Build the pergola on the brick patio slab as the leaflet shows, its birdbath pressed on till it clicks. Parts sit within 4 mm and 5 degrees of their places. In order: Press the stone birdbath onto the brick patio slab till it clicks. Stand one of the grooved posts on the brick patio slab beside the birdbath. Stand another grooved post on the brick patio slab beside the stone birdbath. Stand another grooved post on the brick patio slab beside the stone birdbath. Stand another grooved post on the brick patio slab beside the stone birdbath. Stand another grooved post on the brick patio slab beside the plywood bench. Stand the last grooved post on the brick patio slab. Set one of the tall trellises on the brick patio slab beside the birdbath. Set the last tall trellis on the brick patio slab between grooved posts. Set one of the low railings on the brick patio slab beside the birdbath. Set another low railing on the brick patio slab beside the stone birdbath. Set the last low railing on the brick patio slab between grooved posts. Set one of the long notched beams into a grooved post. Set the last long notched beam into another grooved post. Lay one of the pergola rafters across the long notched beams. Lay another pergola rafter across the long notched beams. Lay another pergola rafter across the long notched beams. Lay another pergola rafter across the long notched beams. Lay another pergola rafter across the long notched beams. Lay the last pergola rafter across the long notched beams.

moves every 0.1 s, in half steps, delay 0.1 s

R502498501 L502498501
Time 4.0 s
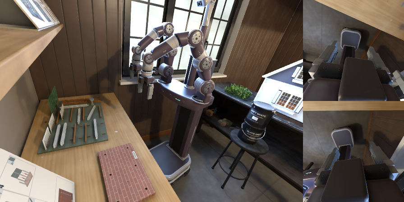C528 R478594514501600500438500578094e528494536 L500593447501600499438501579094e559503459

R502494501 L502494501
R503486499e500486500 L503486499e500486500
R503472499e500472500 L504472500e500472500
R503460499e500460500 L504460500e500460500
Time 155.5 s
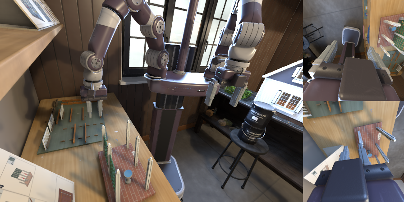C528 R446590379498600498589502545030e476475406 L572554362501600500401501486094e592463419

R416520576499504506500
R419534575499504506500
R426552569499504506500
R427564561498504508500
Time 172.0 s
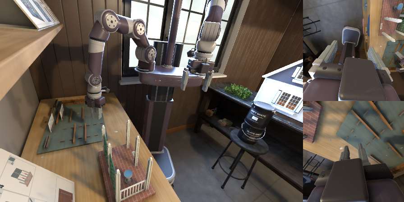C528 R432621418501600499403501526028e447496432 L555554393501600500401501486094e575463450

R425506591504466502500
R425506591504464502500
R423506590501464503500
R422506592501466503500
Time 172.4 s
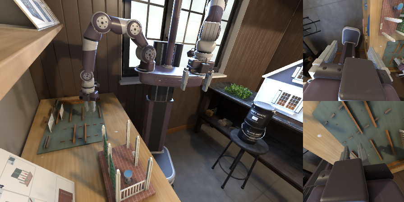C528 R415623438501600499400501497028e434499449 L555554393501600500401501486094e575463450

R422504592501466503500
R423504590502464501500
R416504580504466502500
R407504562504470502500
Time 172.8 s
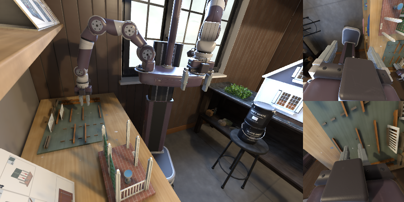C528 R399624456501600499404501472028e426504463 L555554393501600500401501486094e575463450

R400502524501480503500
R395500489501488503500
R396496463
R401496452
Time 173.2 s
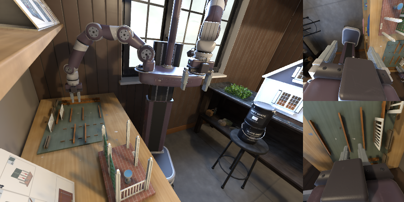C528 R378625459501600500409501459028e420515464 L555554393501600500401501486094e575463450

R419496456
R440498468
R467496480
hold
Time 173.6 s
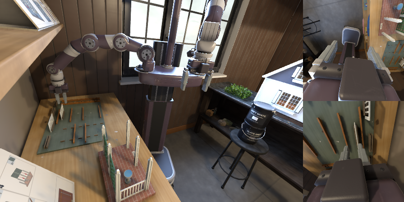C528 R362625451501600500409501459028e417527460 L555554393501600500401501486094e575463450

hold
hold
hold
hold
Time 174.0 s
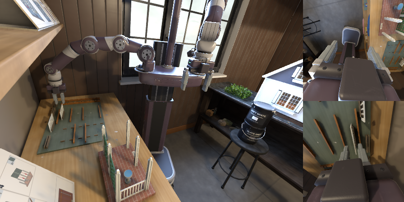C528 R362625450500600500409500459028e418527460 L555554393501600500401501486094e575463450

R500498500
R500498500
hold
hold
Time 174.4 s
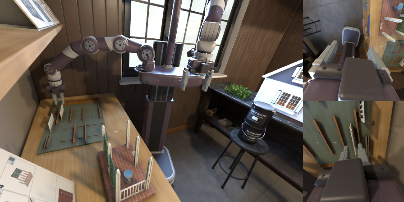C528 R361625450500600500409500459028e417527460 L555554393501600500401501486094e575463450

R502514505500500500485
R501532507
R500540509501500498500
R499536506
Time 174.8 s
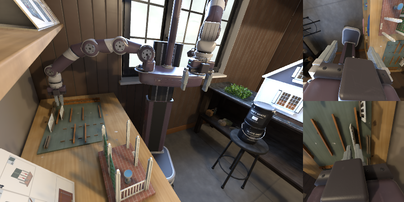C528 R361630450500600500409500459013e417531460 L555554393501600500401501486094e575463450

R502534505
R501528503
R504516502
hold
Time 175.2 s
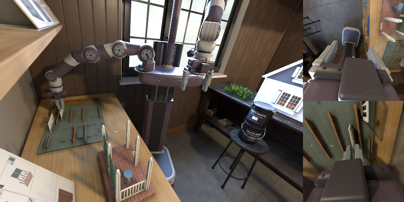C528 R361637451501600500409501459013e417540461 L555554393501600500401501486094e575463450

hold
R502498501500500500487
hold
hold
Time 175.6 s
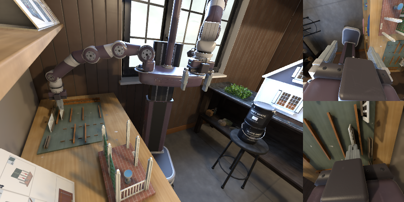C528 R361637451501600500409501459002e417540461 L555554393501600500401501486094e575463450

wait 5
R505498503
hold
hold
R504498502500500500500
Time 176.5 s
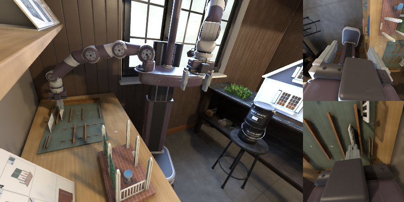C528 R361637451501600500409501459002e417540461 L555554393501600500401501486094e575463450

hold
R504494502
R504472502
R509450504
R530442516
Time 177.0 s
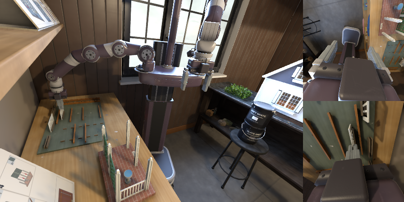C528 R361634451500600500409500459002e417534461 L555554393501600500401501486094e575463450

R558450532
R583460543
R599472548
R608480544
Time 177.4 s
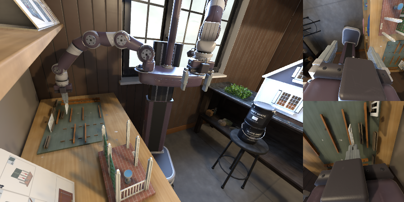C528 R374625458500600500409500460002e421513465 L555554393501600500401501486094e575463450

R609482527
R604478491
R598474455499498497500
R590472430
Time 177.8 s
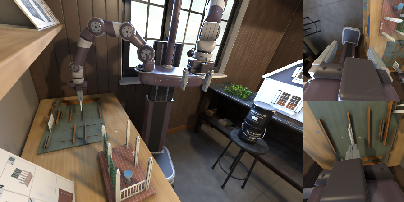C528 R393621461500600500409500460002e427502465 L555554393501600500401501486094e575463450

R586472419499498497500
R584470415
R582470419497498496500
R580470418
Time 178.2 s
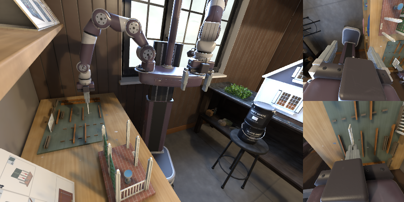C528 R411615446500600501409500459002e436493454 L555554393501600500401501486094e575463450

R583468417496498498500
R583468417496498498500
R583470417
R583470417497498496500
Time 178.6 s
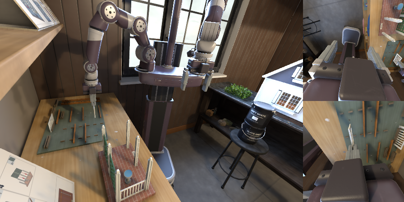C528 R427609429500600499410500457002e448486443 L555554393501600500401501486094e575463450

R581468416
R583468417
R583468417496498498500
R583468417
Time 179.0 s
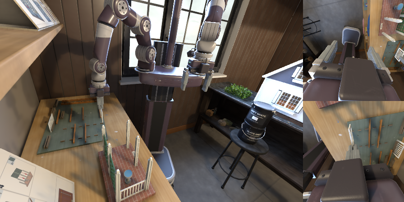C528 R446602410501600499410500456002e464480432 L555554393501600500401501486094e575463450

R582468419497498496500
R582468419497498496500
R583468417
R583468417
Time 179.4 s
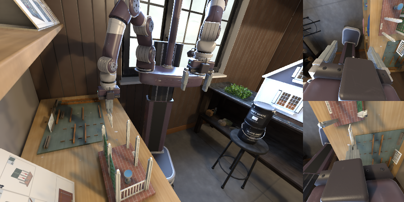C528 R460597395501600498411500455002e474478428 L555554393501600500401501486094e575463450

R585468418497498496500
R584468420
R583468417496498498500
R582468419496498498500
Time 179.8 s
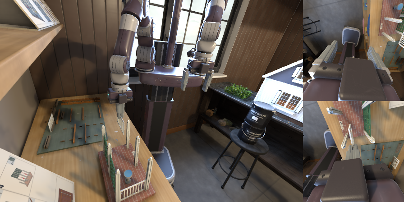C528 R477591378502600497411500454002e484478422 L555554393501600500401501486094e575463450

R584468420
R581468421
R577470425
R562476438496498498500
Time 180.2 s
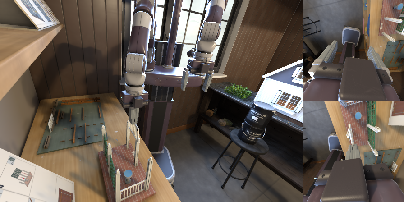C528 R493585362502600497411500454002e493481416 L555554393501600500401501486094e575463450

R544482457
R528490473 L500498504
R518500486
R510510493
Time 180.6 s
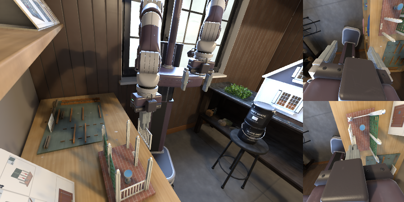C528 R503582352503600496412500453002e499485412 L555554393501600500401501486094e575463450

R505514498
R502510501
hold
hold
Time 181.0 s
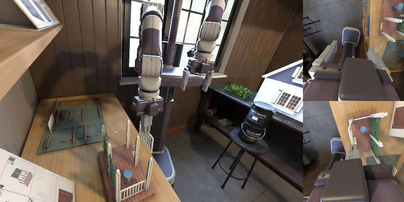C528 R504584351503600495412500453002e499487411 L555554393501600500401501486094e575463450

hold
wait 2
R499498502
hold
hold
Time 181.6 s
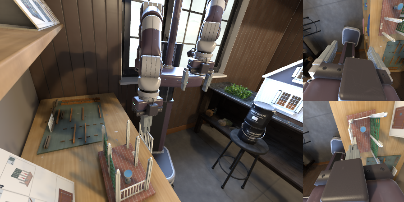C528 R504584351503600495412500453002e499487411 L555554393501600500401501486094e575463450

hold
R500504504
R498512504
R499518502
R500520500
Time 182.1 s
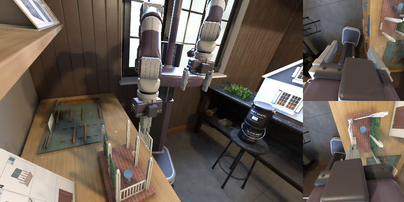C528 R503586351503600495412500453002e499487410 L555554393501600500401501486094e575463450

R501522503
R501518503
R501510503
R501502503
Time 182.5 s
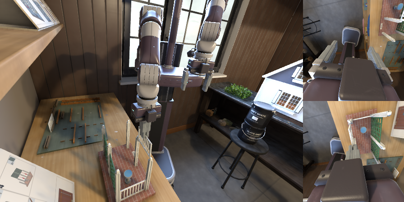C528 R503591351503600495412500453002e499490409 L555554393501600500401501486094e575463450

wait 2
R501498503
R500500504
R500506504
R501510503
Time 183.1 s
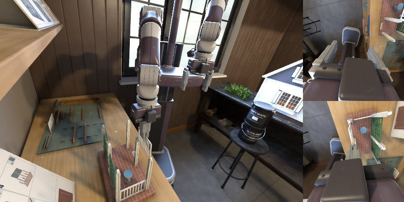C528 R503591351503600495412500453002e499490409 L555554393501600500401501486094e575463450

hold
hold
hold
hold
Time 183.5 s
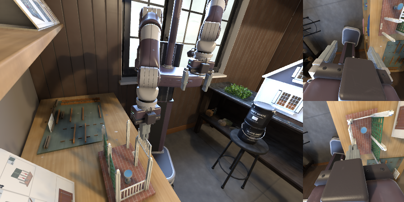C528 R503593351503600495412500453002e499491408 L555554393501600500401501486094e575463450

R502516501505500503500
R504538497509500504500
R504558497506500505500
R503570499503500504500
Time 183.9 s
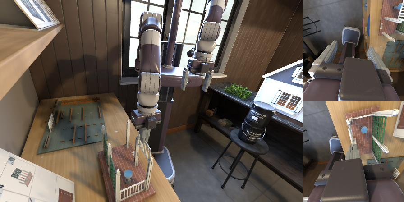C528 R503598350501600500412501453002e499495406 L555554393501600500401501486094e575463450

R504586502
R501596503
R501598503
R501594503
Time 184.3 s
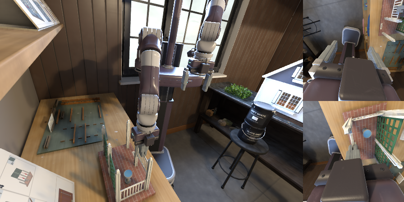C528 R503616350500600501412500453002e500508400 L555554393501600500401501486094e575463450

R502574501
R501556503
R501540503
R501532503
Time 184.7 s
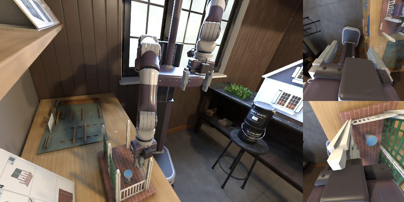C528 R504631350500600501412500453002e500521397 L555554393501600500401501486094e575463450

R502518501
hold
R501500503
hold
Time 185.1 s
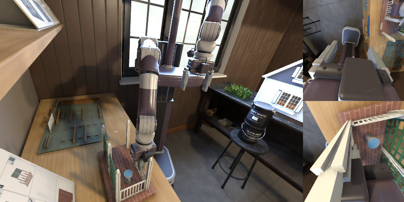C528 R504635350500600501412500453002e500525397 L555554393501600500401501486094e575463450

hold
R501500503500500500512
hold
hold
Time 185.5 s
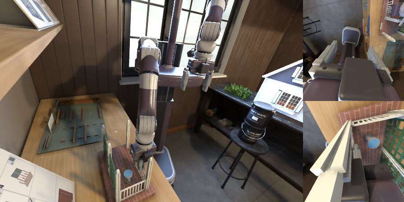C528 R504635351500600501412500453014e500526397 L555554393501600500401501486094e575463450

hold
R501492503
R501472503
R501446503
R501422503
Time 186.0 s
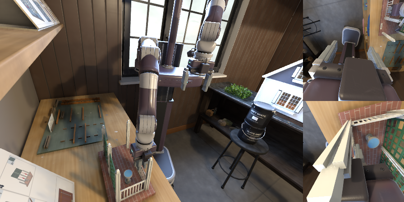C528 R504632350500600500412500453014e500521398 L555554393501600500401501486094e575463450

R500410504500500500505
R500400504
R497396507502500501510
R483394518
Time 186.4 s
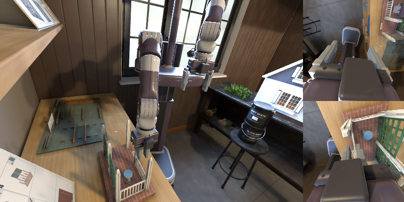C528 R503613350500600499412500453026e500505402 L555554393501600500401501486094e575463450

R464402534502500501504
R442426553500502500500
R425456566
R413480574501502503500
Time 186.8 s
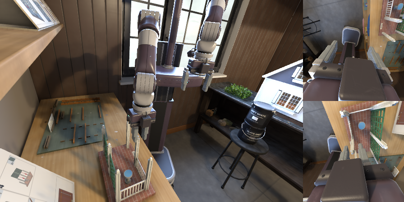C528 R497597356500600499412499453030e496492408 L555554393501600500401501486094e575463450

R410492575
R411498578500502504500
R411500578
R410500579501502503500
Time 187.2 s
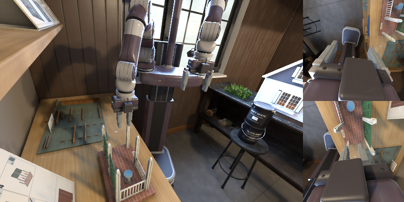C528 R479594371499600498411498454030e486483417 L555554393501600500401501486094e575463450

R410498579501502503500
R411498578500502504500e451480530 Le501502498
R411500578502502505500
R410500579502502505500
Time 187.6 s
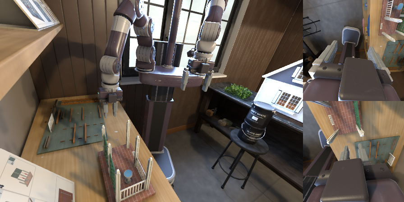C528 R460594386497600497411496455030e476478424 L555554393501600500401501486094e575463450

R410500579500502504500
R412504580500502504500
R413508578500502504500
R413516578
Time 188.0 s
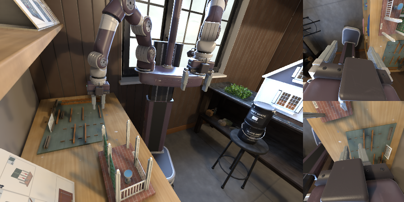C528 R442595401495600497410494456030e465477432 L555554393501600500401501486094e575463450

R413522577500504504500
R414530575
R417536574
R417540574500502504500
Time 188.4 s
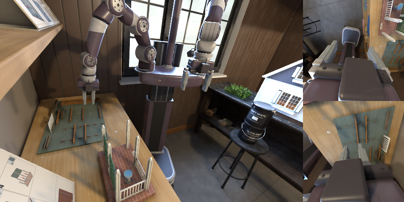C528 R424599416494600496410493458030e453480440 L555554393501600500401501486094e575463450

R417542574
R415542569500502504500
R411540562500502504500
R404534535
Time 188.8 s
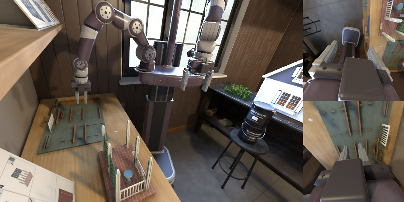C528 R404609431492600496409491459030e437491449 L555554393501600500401501486094e575463450

R398530505
R396524476
R400524460
R407530454
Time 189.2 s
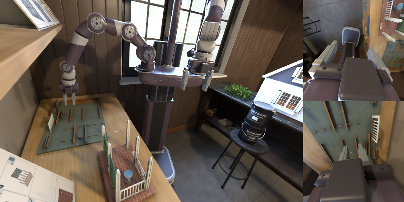C528 R386615432492600496409491459030e429501449 L555554393501600500401501486094e575463450

R414538458
R432540466
R452534475498502504500
R475520488
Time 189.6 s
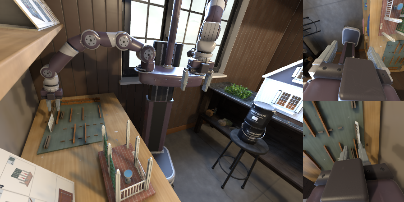C528 R367624422492600496409491459030e422525445 L555554393501600500401501486094e575463450

hold
hold
hold
R497524501500500500488
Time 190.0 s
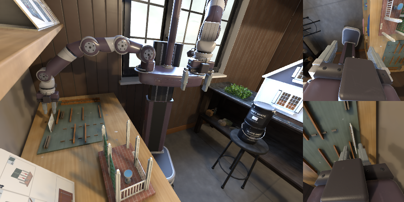C528 R364626421491600496409490460030e422527445 L555554393501600500401501486094e575463450

R493546501
R495556502
R496544500
R502526501
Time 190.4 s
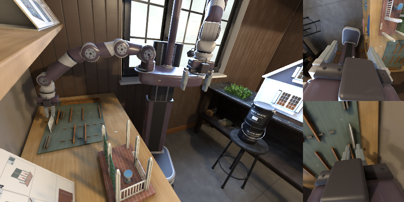C528 R363633421492600496409491460018e421536445 L555554393501600500401501486094e575463450

R504506502
hold
R503498504500500500482
hold
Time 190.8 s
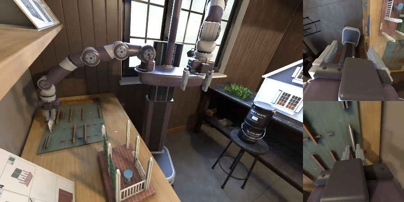C528 R363637421491600496409490460017e422540445 L555554393501600500401501486094e575463450

hold
hold
hold
hold
R504474502
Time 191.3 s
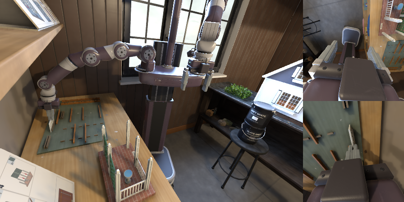C528 R363637421492600496409491460002e422541445 L555554393501600500401501486094e575463450

R508450502499498502500
R530440492499488502500
R557446482501476498500
R576452474502468496500
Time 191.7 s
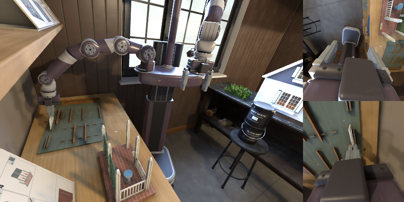C528 R369627419491599495413490452002e423525443 L555554393501600500401501486094e575463450

R585456469502464496500
R591458465500460496500
R593458466501458494500
R593458466501460494500
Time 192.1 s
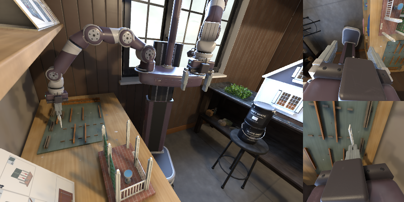C528 R386618412494600494429492430002e430509438 L555554393501600500401501486094e575463450

R593458466503460495500
R592458468503460495500
R590458467502460496500
R592458468500460496500
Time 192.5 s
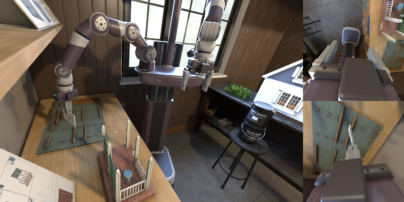C528 R405610405498600494451494413002e440497434 L555554393501600500401501486094e575463450

R593458466503458495500
R592458468503458495500
R592458468502460496500
R592456468502460496500
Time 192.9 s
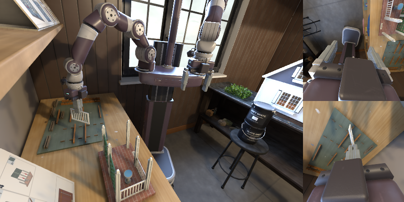C528 R421603399501600495475496403002e449490431 L555554393501600500401501486094e575463450

R592458468502460496500
R592458468502458496500
R592458468504458497500
R590456469504460497500
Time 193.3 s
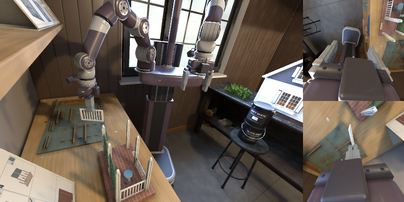C528 R439595392503600497503497400002e461482428 L555554393501600500401501486094e575463450

R592456468504460497500
R591458470504460497500
R589460471504462497500
R573464477502468496500
